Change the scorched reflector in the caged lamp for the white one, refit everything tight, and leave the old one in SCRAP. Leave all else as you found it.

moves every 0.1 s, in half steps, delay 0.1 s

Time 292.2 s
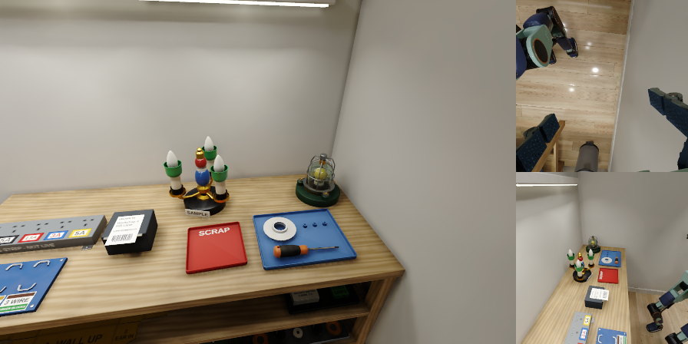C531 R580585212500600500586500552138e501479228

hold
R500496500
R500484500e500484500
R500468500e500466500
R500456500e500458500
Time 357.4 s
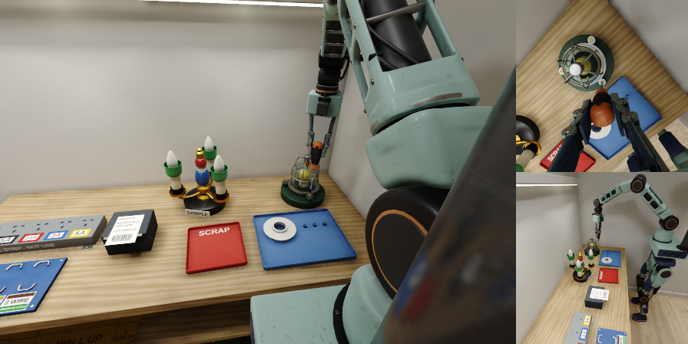C531 R550585433500600500590500457031e531479355

R499500498500618500500
R501500497500618500500
R499500498500618500500
R499500498500616500500
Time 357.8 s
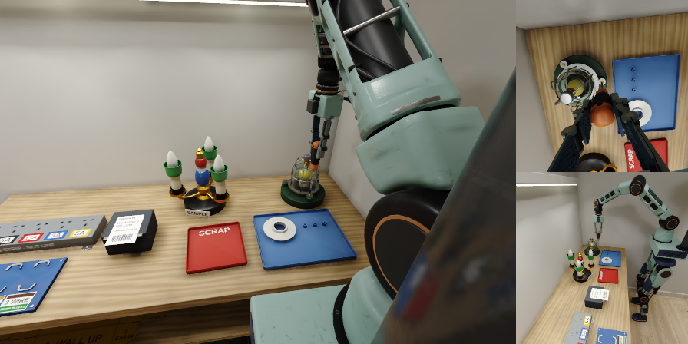C531 R550585433500600500513500401031e522482356

R500500500500616500500e465520505
R500500500500618500500
R497500499500618500500
R499502498500610500500
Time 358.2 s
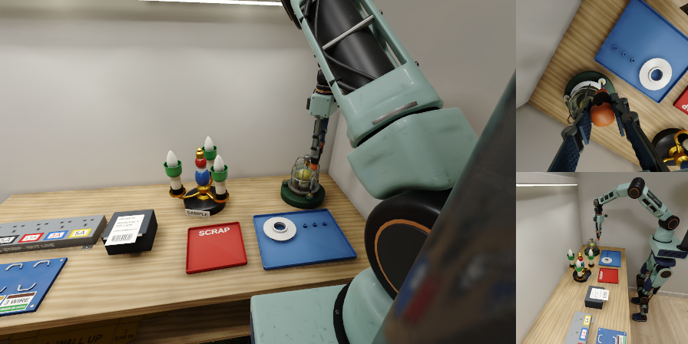C531 R550585433500600500440500420031e517485357

R500510500500568500500
R500518500500516500500
R500514500500454500500
R500512500500406500500
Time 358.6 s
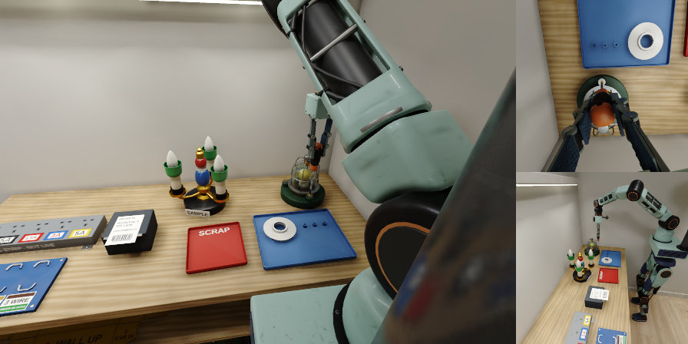C531 R549586433500600500410500455031e514488357

R501510502500386500500e526486499
R503510501500382500500e526486499
R503510501500380500500
R501510502500378500500
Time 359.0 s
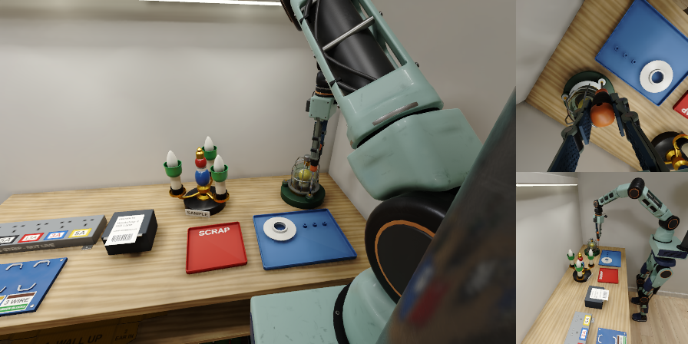C531 R549586433500600500473500404031e520484357

R501510502500380500500
R501510502500380500500
R501510502500378500500
R501510502500380500500
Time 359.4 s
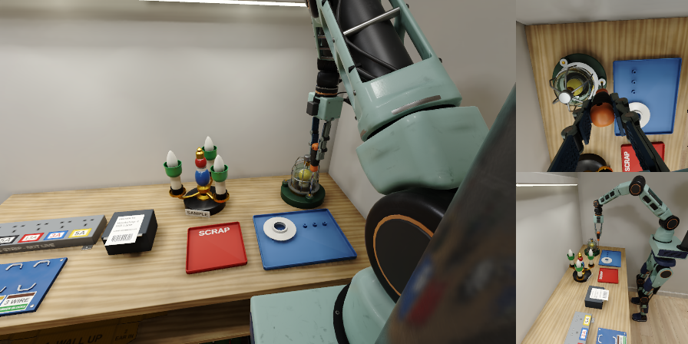C531 R549586433500600500549500413031e526481356

R501510502500380500500
R501510502500380500500e528492498
R501510502500380500500e528494498
R499510503500378500500e530494498
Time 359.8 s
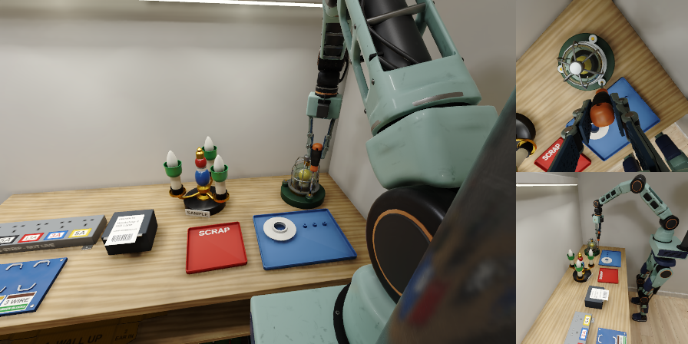C531 R549586433500600500600500494031e534479356

R499510503500378500500
R498508501500380500500
R500510500501380502500
R500510500501380502500
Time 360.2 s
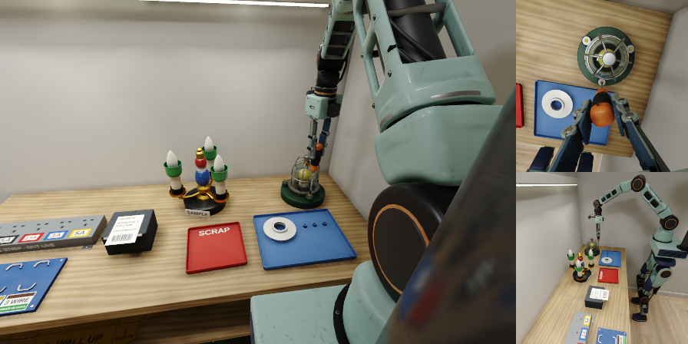C531 R549586433501600500567500574031e541477355

R500508500500378500500
R500508500500378500500
R500510500500380500500
R502508499500388500500
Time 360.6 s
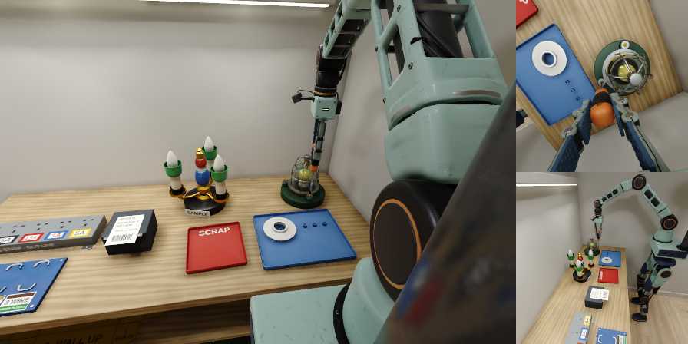C531 R549586433501600500484500599031e548477355

R500498500500430500500
R501490502501482502500
R501488502501544502500
R500492500500592500500
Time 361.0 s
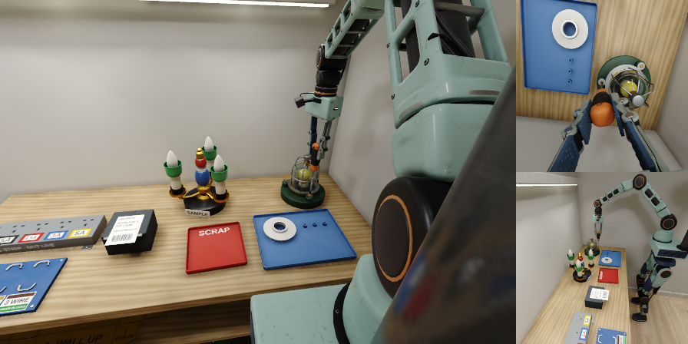C531 R549586433500600500447500585031e551477354

R498498501500614500500e461500502
R499498503500618500500
R501498502500618500500
R503500501500618500500
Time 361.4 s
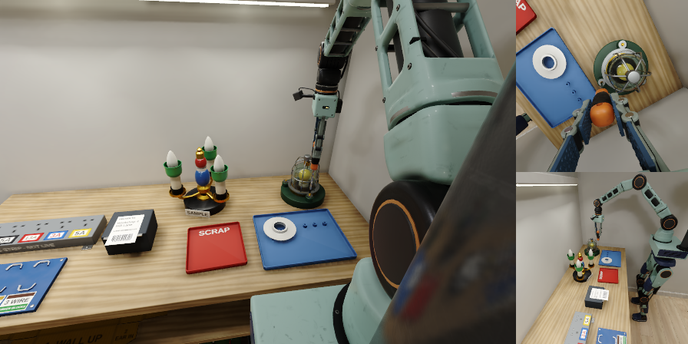C531 R549585433500600500522500598031e544476354

R502500499500616500500
R500500500500616500500
R500500500500618500500
R502500499500616500500
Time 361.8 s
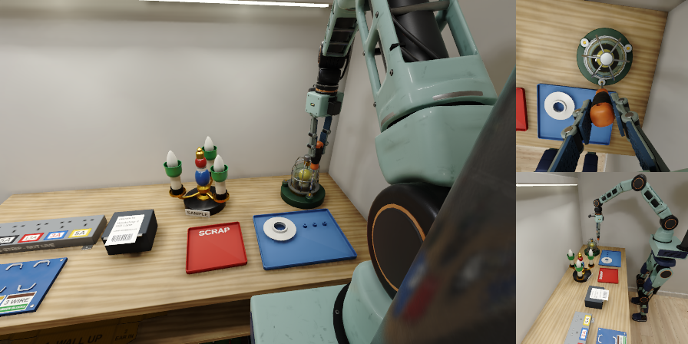C531 R549585434500600500594500534031e536477355

R502500499500618500500
R500500500501618502500e465510505
R500500500501618502500
R499500498500618500500
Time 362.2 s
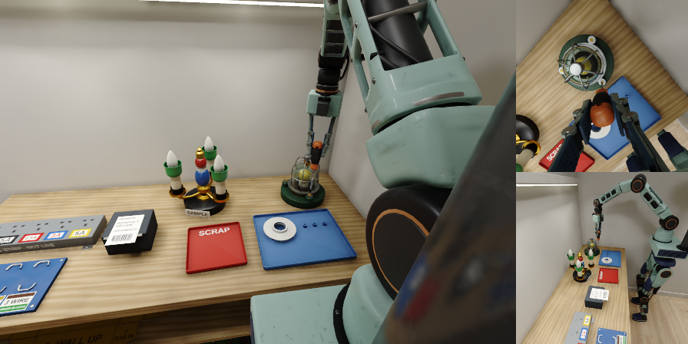C531 R549585434500600500585501448031e529479355

R501500497500616500500
R499500498500618500500
R500500500498618501500
R500500500500618500500
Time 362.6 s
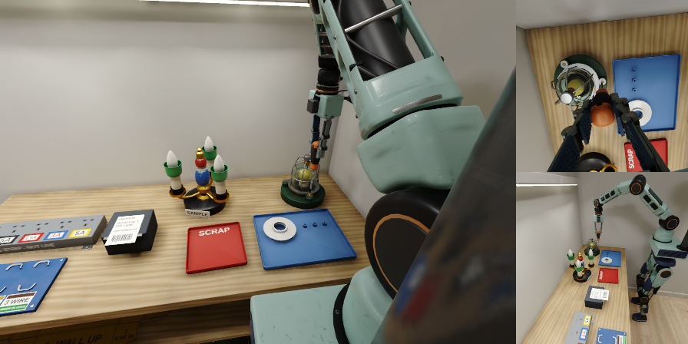C531 R550585433500600500524500403031e524481356

R499500498500618500500
R499500498500618500500e465522505
R499500498500616500500
R498500501500608500500
